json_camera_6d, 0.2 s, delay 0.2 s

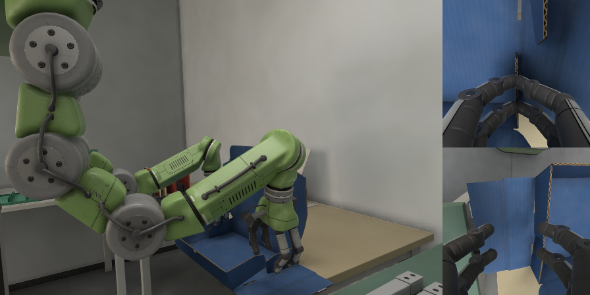R 117 246 669, -2 95 32, -54 -28 79, 53, tips 18 -34 147, 18 34 147, -18 34 146, -18 -34 146. L -9 255 1028, 13 98 13, -54 -4 84, 0, tips 18 3 146, 18 -6 147, -18 -3 146, -18 7 145. Base. Camera 388, -4 -100 -7
{"right": {"position": [0.117, 0.246, 0.669], "rotation": [-0.843, 0.160, -0.513, -0.537, -0.283, 0.795], "gripper": 0.053, "thumb": [0.018, -0.034, 0.147], "index": [0.018, 0.034, 0.147], "middle": [-0.018, 0.034, 0.146], "ring": [-0.018, -0.034, 0.146]}, "left": {"position": [-0.009, 0.255, 1.028], "rotation": [-0.834, 0.180, -0.522, -0.536, -0.038, 0.843], "gripper": 0.000, "thumb": [0.018, 0.003, 0.146], "index": [0.018, -0.006, 0.147], "middle": [-0.018, -0.003, 0.146], "ring": [-0.018, 0.007, 0.145]}, "base": [0.000, 0.000, 0.000]}

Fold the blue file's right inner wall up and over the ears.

{"right": {"position": [0.088, 0.290, 0.606], "rotation": [-0.849, 0.078, -0.523, -0.507, -0.404, 0.762], "gripper": 0.053, "thumb": [0.019, -0.034, 0.147], "index": [0.018, 0.034, 0.147], "middle": [-0.018, 0.034, 0.146], "ring": [-0.018, -0.034, 0.146]}, "left": {"position": [-0.009, 0.266, 1.028], "rotation": [-0.835, 0.171, -0.523, -0.536, -0.038, 0.843], "gripper": 0.000, "thumb": [0.018, -0.002, 0.143], "index": [0.018, 0.005, 0.143], "middle": [-0.018, 0.005, 0.143], "ring": [-0.018, 0.000, 0.143]}, "base": [0.000, 0.000, 0.000]}
